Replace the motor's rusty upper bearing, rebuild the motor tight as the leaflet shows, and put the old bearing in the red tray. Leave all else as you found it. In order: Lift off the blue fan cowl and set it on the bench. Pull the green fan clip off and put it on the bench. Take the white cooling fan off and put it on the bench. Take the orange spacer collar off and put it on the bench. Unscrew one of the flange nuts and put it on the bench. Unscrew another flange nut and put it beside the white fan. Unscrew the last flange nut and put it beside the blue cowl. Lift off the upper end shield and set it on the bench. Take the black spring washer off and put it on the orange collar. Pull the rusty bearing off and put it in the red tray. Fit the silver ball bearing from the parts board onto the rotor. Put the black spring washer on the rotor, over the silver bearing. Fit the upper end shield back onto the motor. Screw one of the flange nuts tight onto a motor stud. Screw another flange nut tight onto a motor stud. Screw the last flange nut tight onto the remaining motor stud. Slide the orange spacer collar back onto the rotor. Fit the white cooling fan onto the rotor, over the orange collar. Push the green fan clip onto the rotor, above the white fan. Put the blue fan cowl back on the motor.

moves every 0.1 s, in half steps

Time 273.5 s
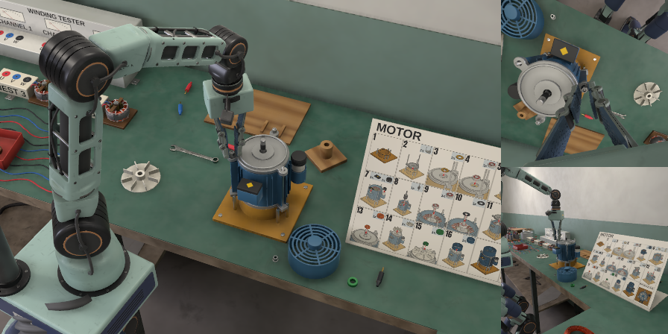C546 R482786540500600501405501467016e426681481

R500500500500406500500
R500500500500390500500
R500500500500382500500
R500500500500382500500
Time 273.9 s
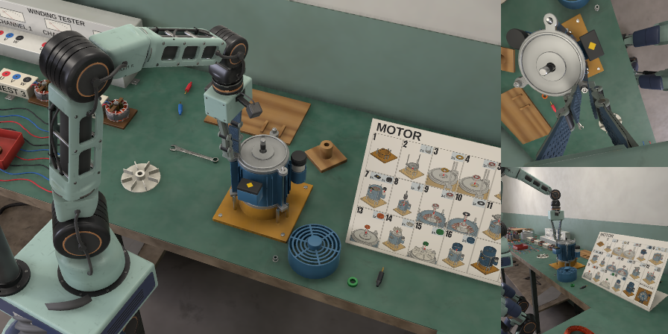C546 R482786540500600501456501410016e426681481

R500500500500382500500
R500500500500384500500
R500500500500384500500e508502493
R500500500500384500500
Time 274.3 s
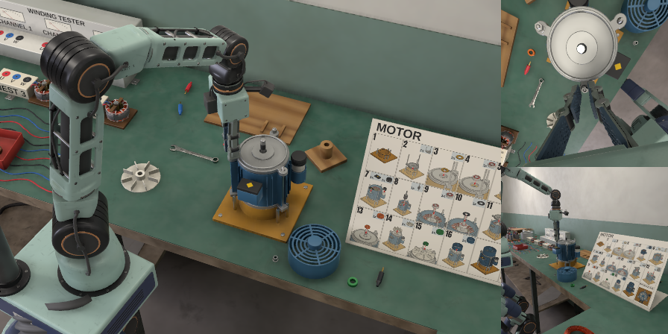C546 R482786540500600501544501410016e427681480

R501500498500384500500
R499500502500382500500
R500500500500382500500
R500502500500384500500
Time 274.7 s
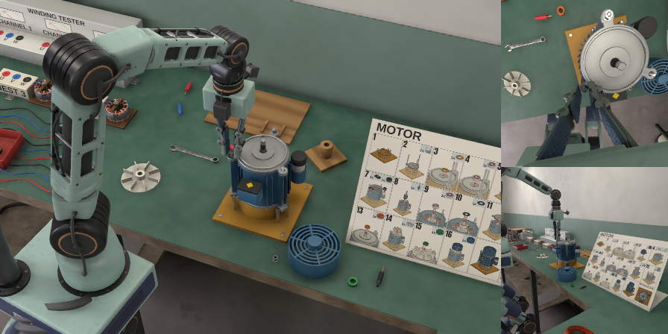C546 R482786540500600501597501477016e428681480

R500502500500384500500
R500500500500384500500
R500500500501384498500
R500500500501384498500
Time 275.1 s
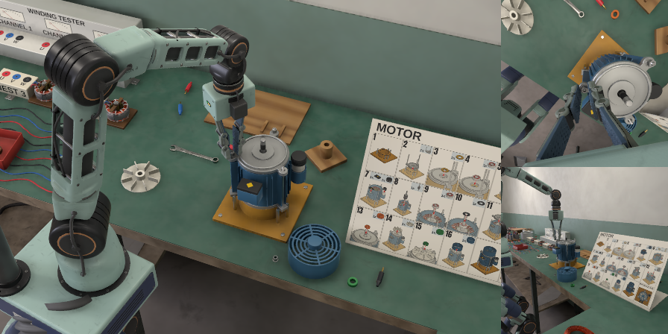C546 R482786540500600500579500561016e428681480

R500500500500398500500e506502492
R500500500500416500484
R501500498500452500500
hold
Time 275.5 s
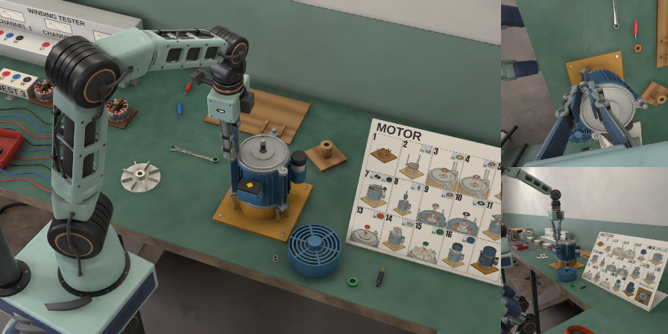C546 R482786539500600500531500595016e429681479

R500500500500498500500
hold
hold
R500500500
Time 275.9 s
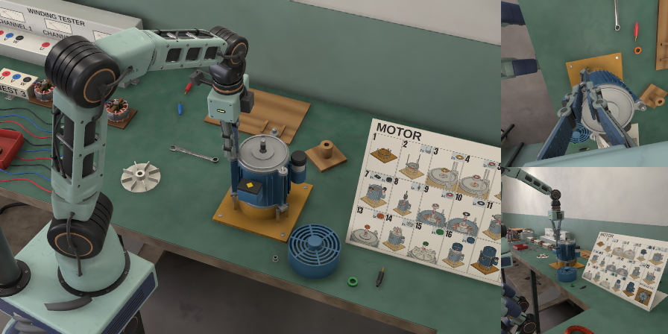C546 R482786540500600501530499595010e429681479

hold
hold
hold
R500500500500506500500
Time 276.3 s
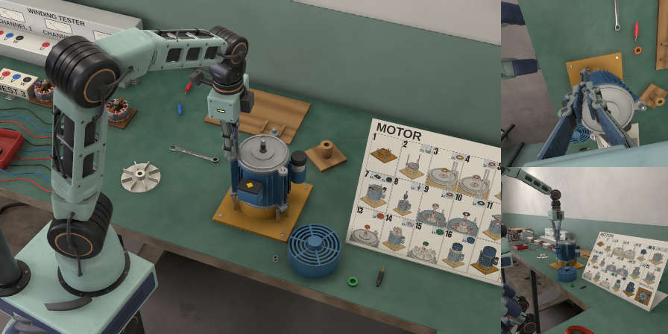C546 R482786540500600501530499595009e429681479

R500500500500534500500
R500500500500568500500
R500500500500594500500
R500500500500610500500
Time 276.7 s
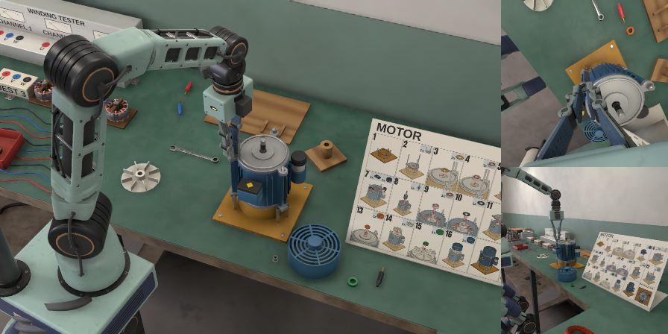C546 R482786540500600501569499572009e428681479

R500500500499614502500
R500500500499618502500
R500500500500618500500
R500500500500618500500
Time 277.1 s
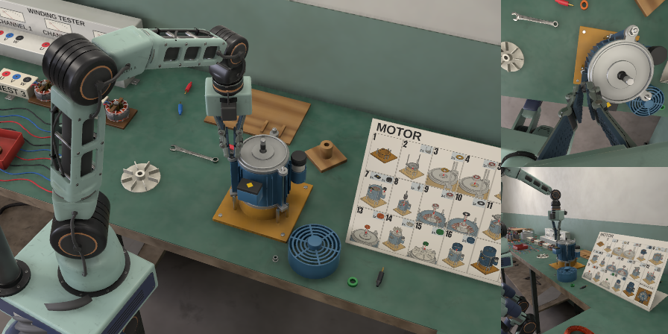C546 R482786540500600500600500492009e427681480

R500500500500616500500
R500500500500616500500
R500500500500616500500
R500500500500618500500
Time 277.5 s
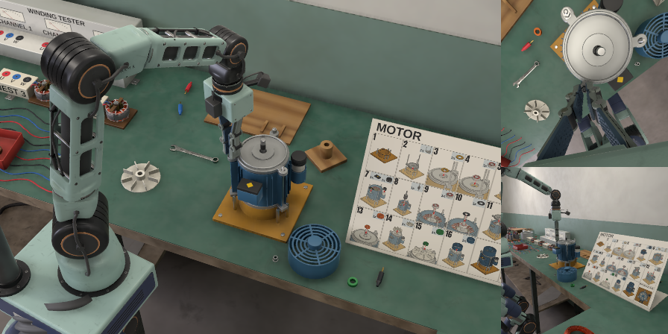C546 R482786540500600500557500418009e427681481

R500500500500618500500
R500500500500618500500
R500500500500616500500
R500500500500616500500
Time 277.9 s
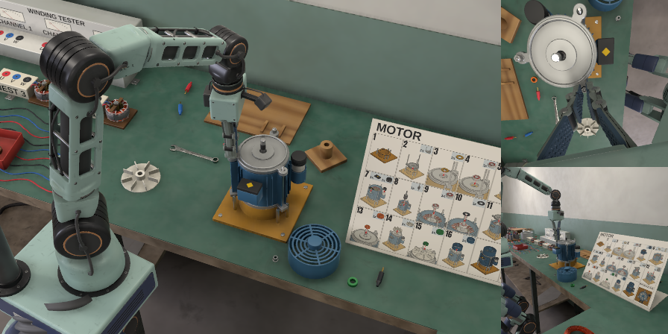C546 R482786540500600500472500404009e426681481

R500500500500618500500e504498497
R501500498500614500500
R501500498500604500500
R500500500500584500510
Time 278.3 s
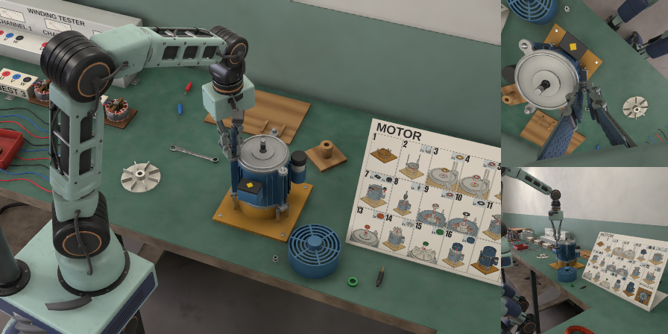C546 R482786540500600500410500457009e426681481

R500500500500550500507
R500500500500518500500
hold
hold
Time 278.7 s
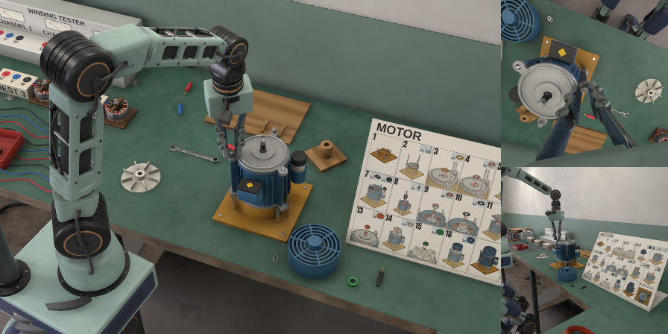C546 R482786540500600500402500478016e426681481

hold
R500500500500464500500
R500500500500428500500
R500502500500404500500
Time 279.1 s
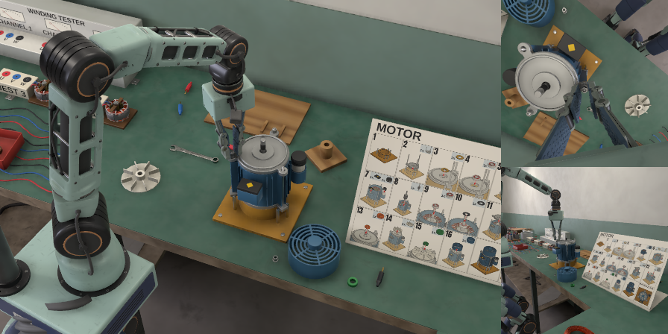C546 R482786540500600500416500446016e426681481

R500502500500390500500
R500502500500382500500
R499502502500382500500
R499500502500382500500
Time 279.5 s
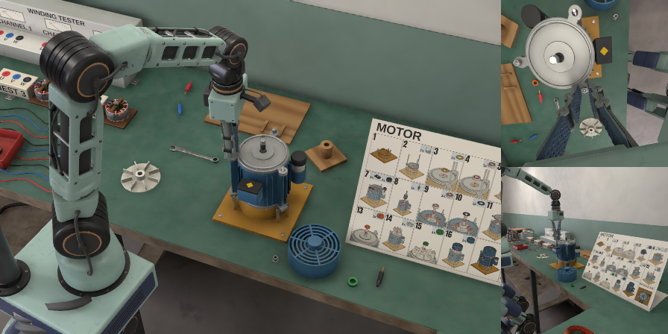C546 R482786540500600500489501401016e426681481

R500500500500382500500
R500500500500382500500e508502493
R500500500499384502500
R503500499499384502500
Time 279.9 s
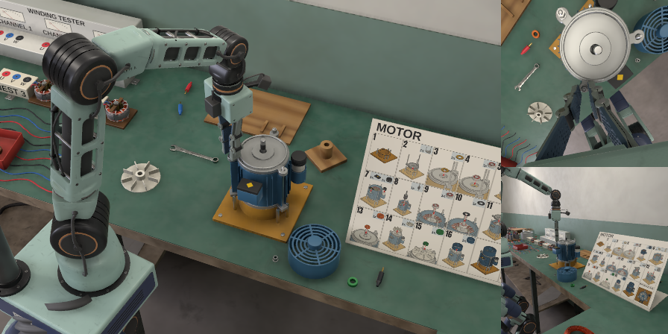C546 R482786539500600500570500428016e427681480

R502500501500382500500
R502502501500382500500
R499502502500382500500
R500502500500384500500
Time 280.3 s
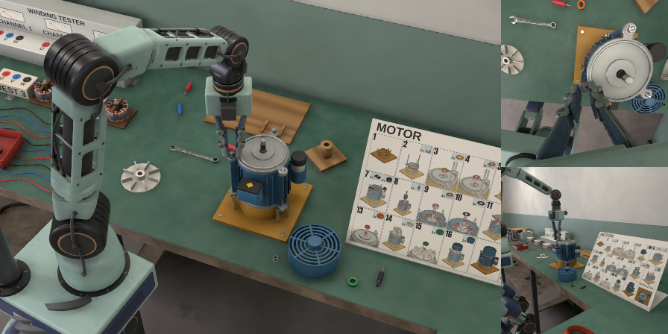C546 R483786540500600500600500509016e428681480

R500500500500384500500
R499500502502382501500
R499502502502384501500
R500502500500398500500e506500492
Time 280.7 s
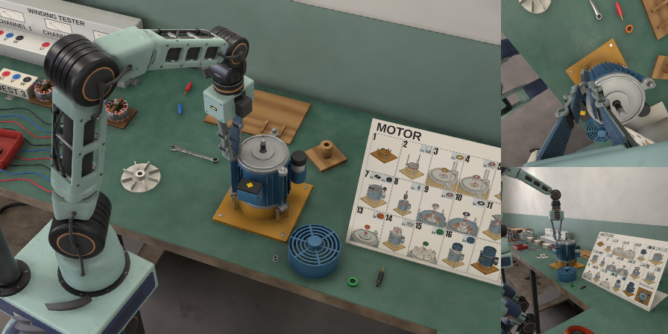C546 R482786540500600501557500582016e428681479

R500502500500416500484
R500500500500452500500
hold
R498500499500498500500
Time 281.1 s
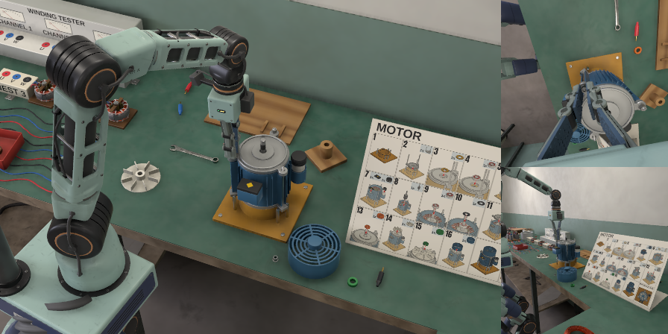C546 R482786540500600500530500596009e429681479

R500500500
hold
R500500500500506500500
R500500500500536500500
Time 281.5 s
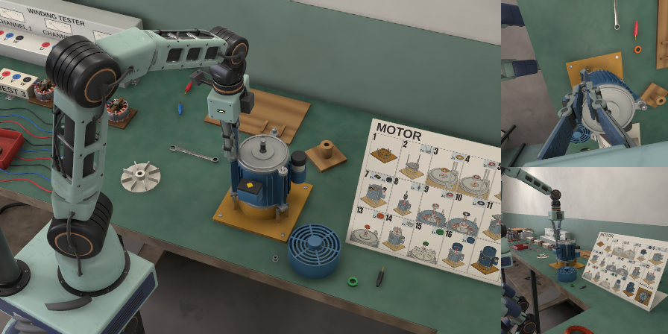C546 R482786540500600501534499594009e429681479

R500500500500568500500
R500500500500594500500
R500500500500608500500
R500500500500618500500
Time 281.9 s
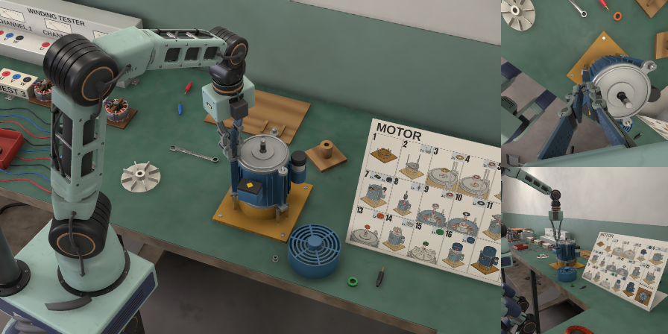C546 R482786540500600501588499547009e428681479

R500500500499618502500
R500500500499618502500
R500500500500616500500
R500500500500616500500
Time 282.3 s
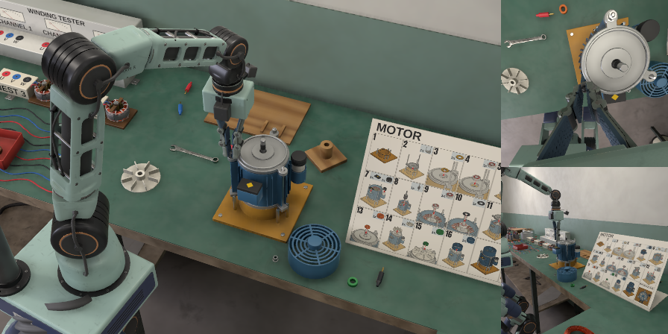C546 R482786540500600501592500460009e427681480

R500500500500616500500
R502500501500618500500
R502500501500618500500
R502500501500618500500
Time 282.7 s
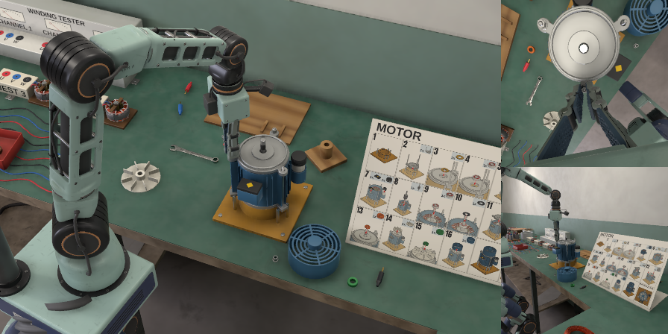C546 R482786540500600501527500404009e427681481

R502500501500618500500
R502500501500616500500
R503500499500620500500
R501500498500618500500e502500496
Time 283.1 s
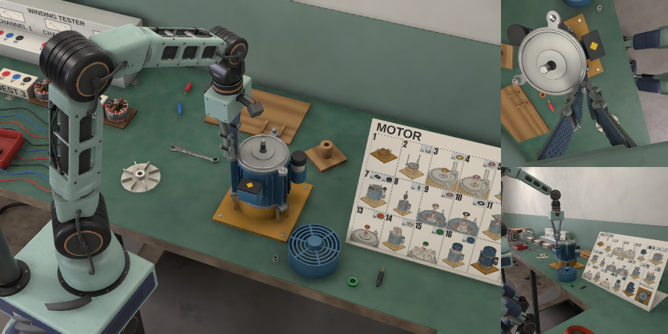C546 R482786540500600500442500419009e426681482

R501500498500614500500
R501500498500602500500
R501500498500582500510
R501500498500548500507
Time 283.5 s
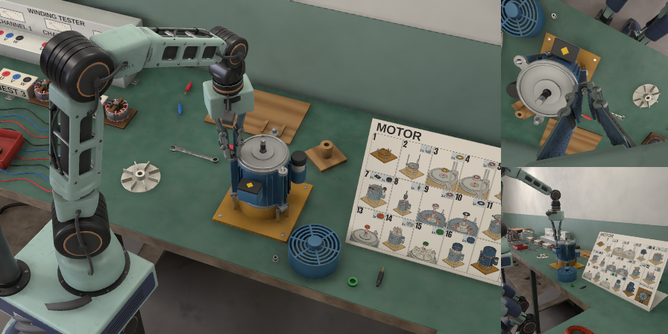C546 R482786540500600500403500475015e426681481

hold
R500500500500502500500
R500500500500494500500
R500500500500466500500
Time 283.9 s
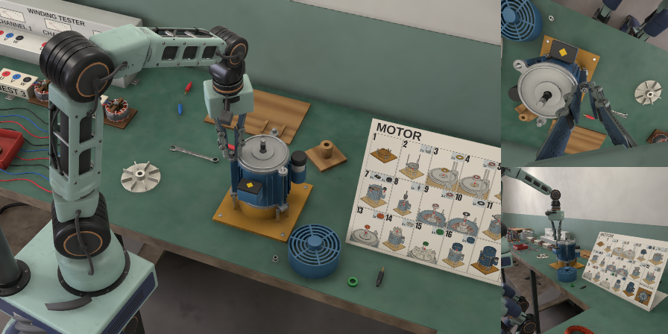C546 R482786539500600500404500473016e426681481

R500500500500432500500
R499502502500404500500
R499502502500390500500
R500502500500384500500
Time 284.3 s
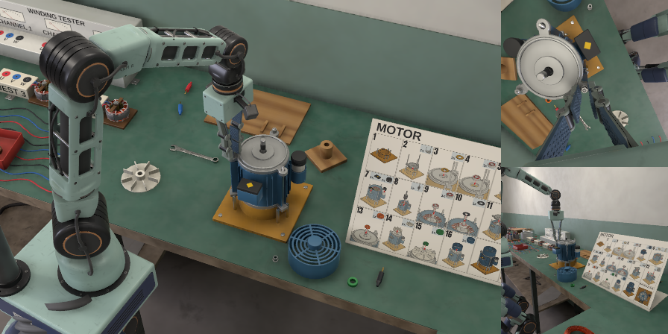C546 R482786540501600500447501415016e426681481

R500502500500382500500
R499500502499382502500
R499500502499382502500
R500500500500384500500e508500493
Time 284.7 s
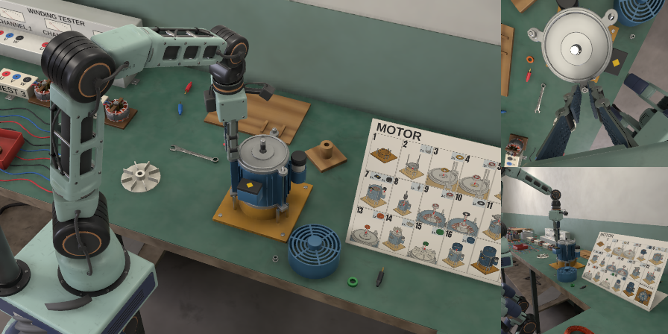C546 R482786540500600500533500406016e427681481

R500500500500382500500
R501500498500384500500
R502502501502380501500
R500502500500384500500
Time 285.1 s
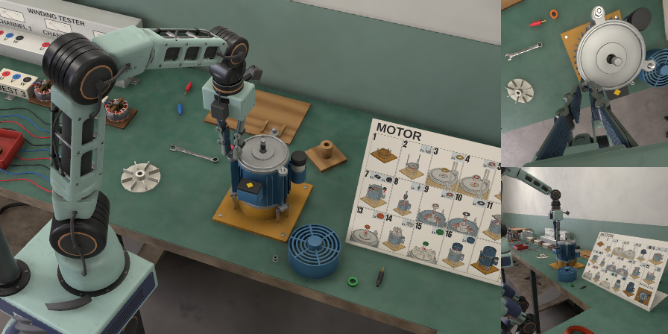C546 R482786539500600501594500466016e428681480

R499502502500382500500
R499502502500384500500
R500502500500382500500
R500500500500384500500
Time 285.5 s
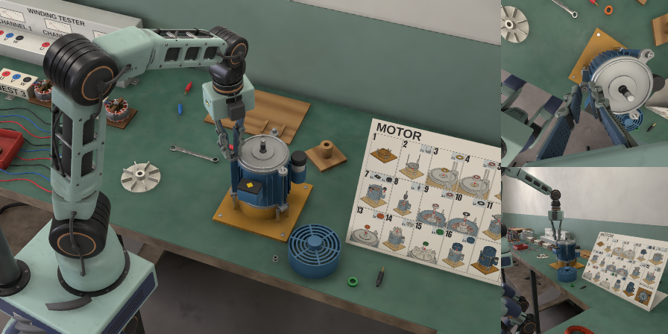C546 R482786539500600500586500551016e428681480

R499500502500384500500
R502502501500396500500e508502493
R500502500500414500484
R500502500500450500500
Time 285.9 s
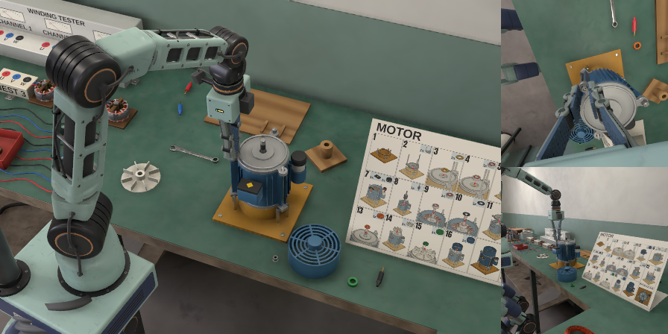C546 R482786540500600500532500595014e429681479

hold
R500500500500498500500
hold
hold
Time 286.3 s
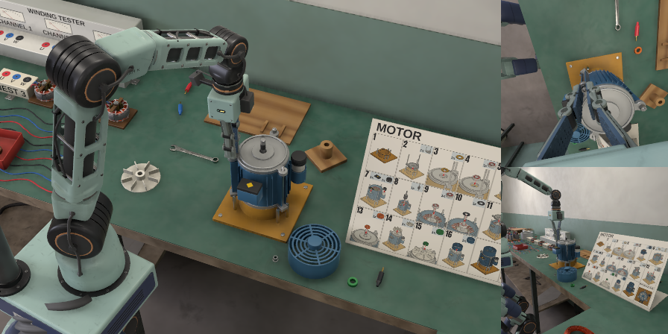C546 R482786540500600500529500596009e429681479

hold
hold
R500500500500534500500
R500500500500572500500
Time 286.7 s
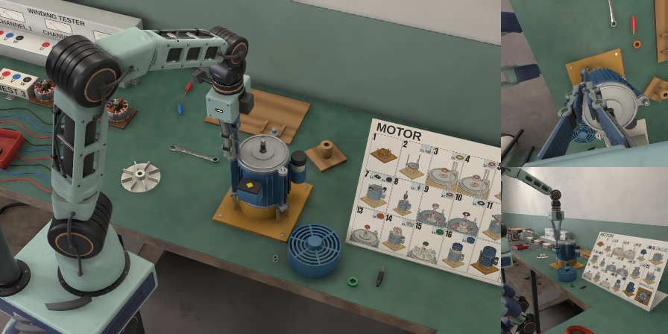C546 R482786540500600500547500589009e429681479

R500500500500596500500
R500500500500610500500
R500500500500614500500
R500500500500618500500
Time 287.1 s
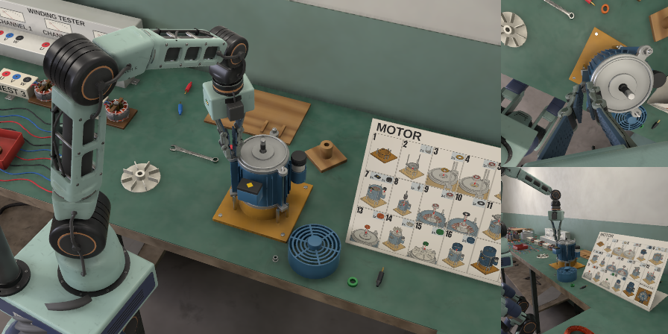C546 R482786540500600500597500525009e428681480

R500500500500616500500
R500500500500616500500
R500500500500618500500
R500500500500618500500
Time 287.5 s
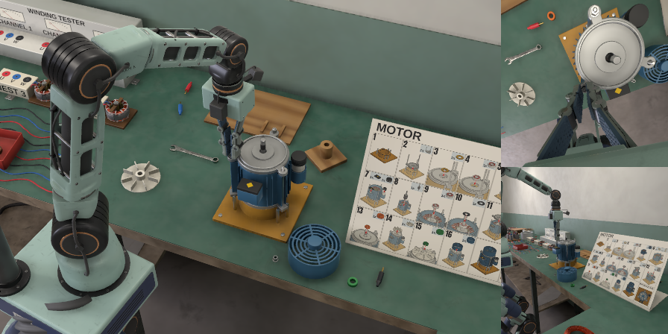C546 R482786540500600500581500441009e427681481

R500500500500618500500
R500500500500618500500
R500500500500618500500
R500500500500616500500
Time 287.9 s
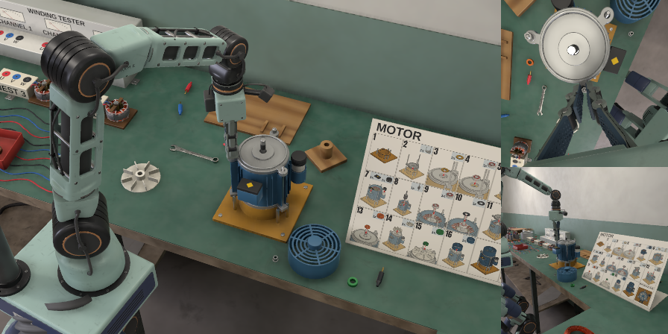C546 R482786540500600500505500400009e427681481

R500500500500618500500
R500500500500618500500
R501500498500616500500e502500496
R501500498500616500500
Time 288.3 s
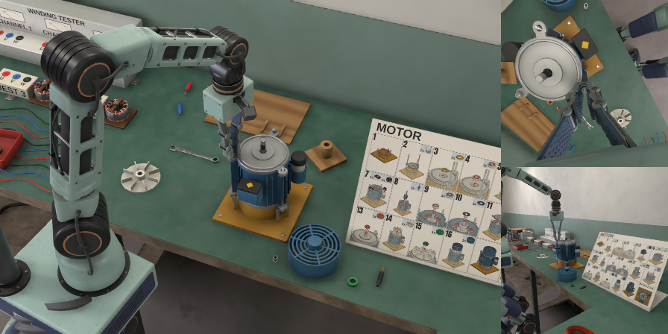C546 R482786540500600500425500433009e427681481

R501498498500602500500
R500498500500582500510
R500498500500550500507
R500500500500518500500
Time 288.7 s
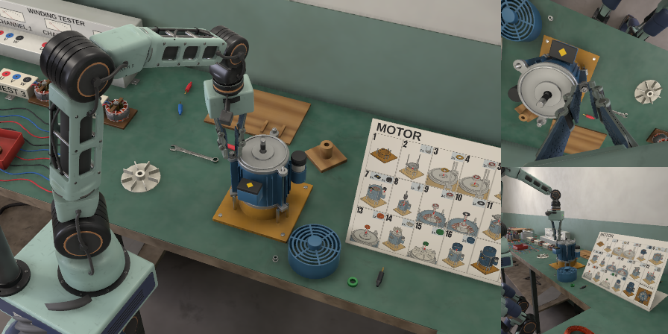C546 R482786540500600501402500478016e426681482

R500500500
R500500500500494500500
R500500500500466500500
R500500500500434500500
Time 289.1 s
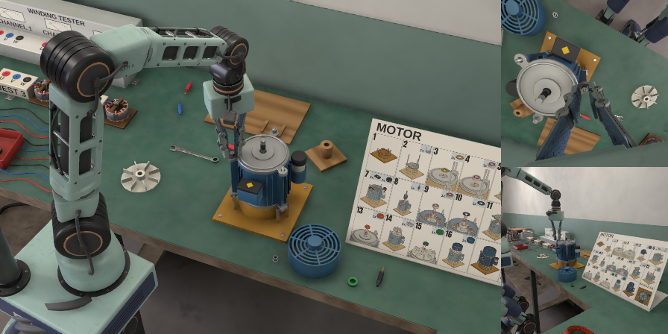C546 R482786540500600500408500461016e426681482

R500500500500410500500
R500500500500396500500
R500500500500388500500
R500500500500388500500
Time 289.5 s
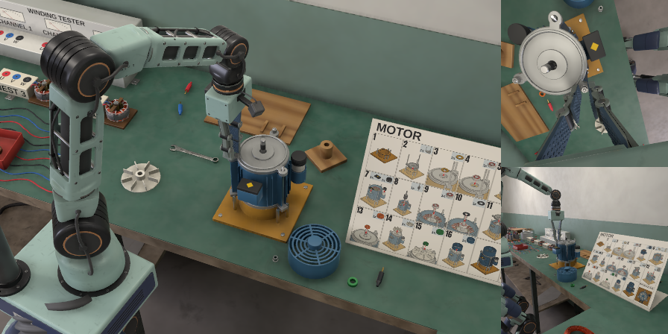C546 R482786540500600500462500407016e426681481

R500500500500388500500
R500500500500388500500
R500500500500388500500e506500494
R500500500500388500500
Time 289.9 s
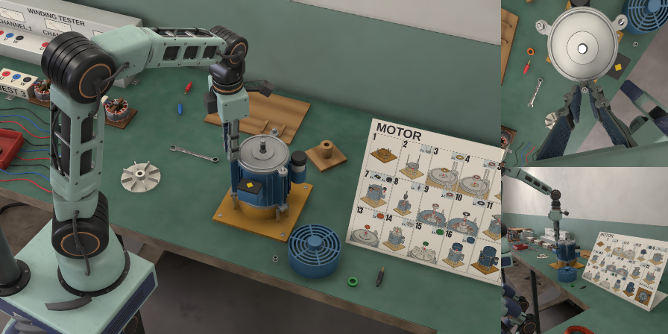C546 R482786540500600500545500411016e427681481

R501500498500388500500
R500500500500388500500
R500500500500390500500
R500500500500390500500
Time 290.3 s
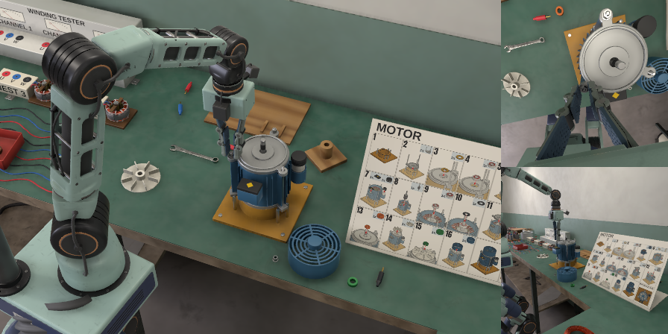C546 R482786540500600501597500474016e427681480

R500500500500404500500
R500500500500420500484
R500500500500454500500
hold
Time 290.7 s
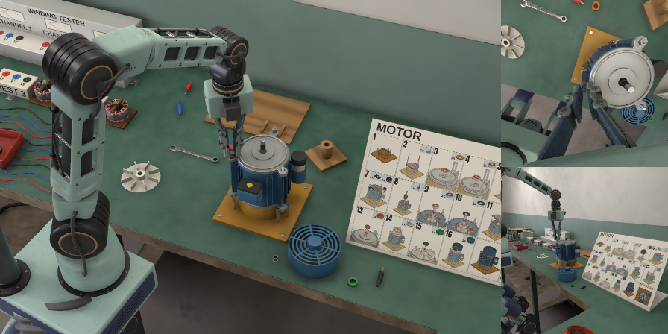C546 R482786540500600501598500522010e428681480

R500500500500498500500
hold
hold
R500500500500506500500
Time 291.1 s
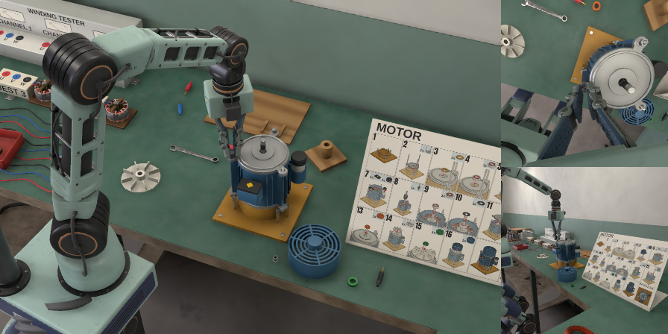C546 R482786540500600500598500522009e428681480

R500500500500532500500
R500500500500562500500
R500500500500586500500
R500500500500600500500
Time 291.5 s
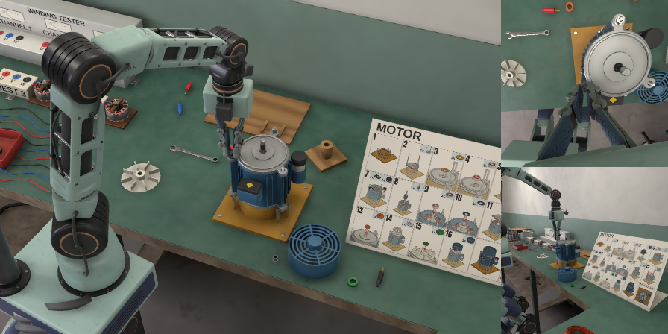C546 R482786540500600501596500471009e427681480

R500500500500608500500
R500500500500608500500
R500500500500608500500
R500500500500606500500e505502496
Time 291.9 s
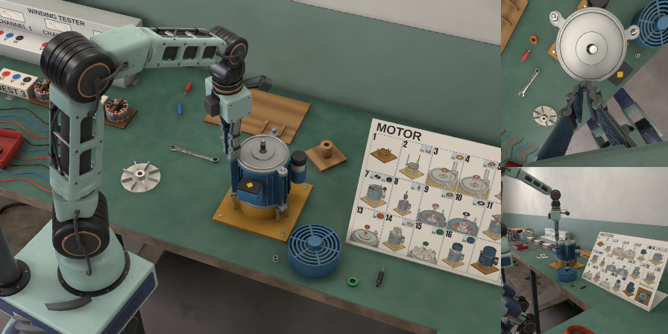C546 R482786540500600500545500411009e427681481

R500500500500608500500
R500500500502608501500
R500500500500608500500
R500500500500610500500
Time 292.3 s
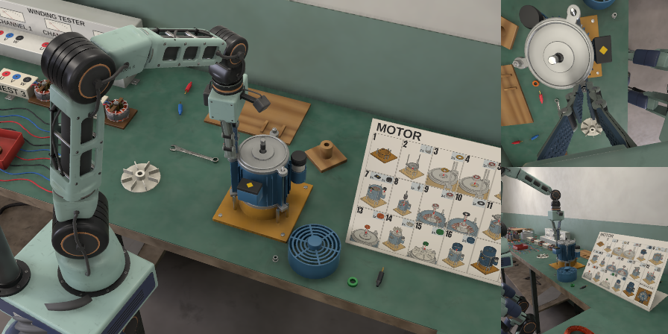C546 R482786540500600500466500406009e427681481

R500500500500608500500
R500500500500606500500
R501500498500594500500
R501500498500578500500
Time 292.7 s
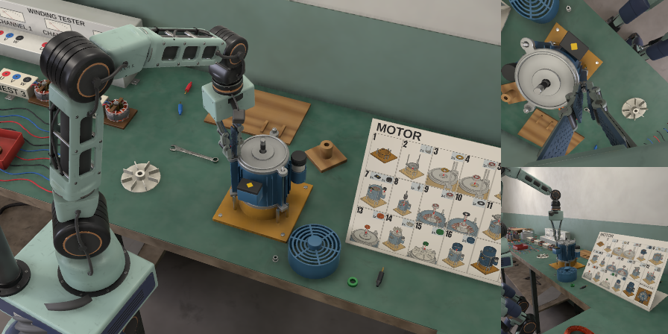C546 R482786540500600500412500453009e426681481

R501500498500548500500
hold
hold
R500500500500502500511
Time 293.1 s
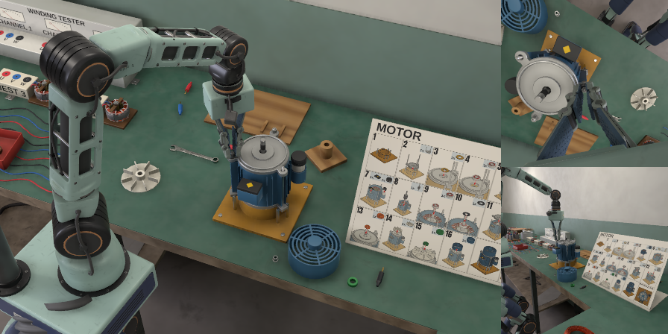C546 R482786540500600501406500465009e426681481

hold
hold
R500500500500502500500
R500498500
